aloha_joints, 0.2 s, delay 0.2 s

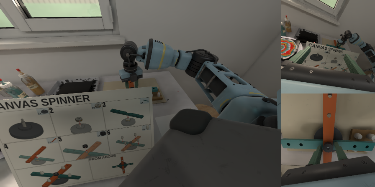R joints 119 53 -80 97 -91 97 63, 541 -311 82, 0 1 -100, -32 -95 -1, 42. L joints 102 43 -20 136 82 -83 -136, 432 126 351, 57 -72 -39, -70 -68 21, 110. Torso joints 324. Base. Head -43 43. Camera 201 -57 431, 53 -51 -68, -69 -73 0
[1.777, 0.744, -0.347, 2.380, 1.431, -1.456, -2.377, 1.00, 2.084, 0.931, -1.397, 1.697, -1.580, 1.700, 1.091, 0.38, 0.324, 0.000, 0.000, 0.000, -0.759, 0.744]

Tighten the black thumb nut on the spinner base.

[1.779, 0.744, -0.347, 2.380, 1.432, -1.456, -2.377, 1.00, 2.093, 0.933, -1.407, 1.698, -1.574, 1.694, 0.189, 0.38, 0.324, 0.000, 0.000, 0.000, -0.758, 0.744]
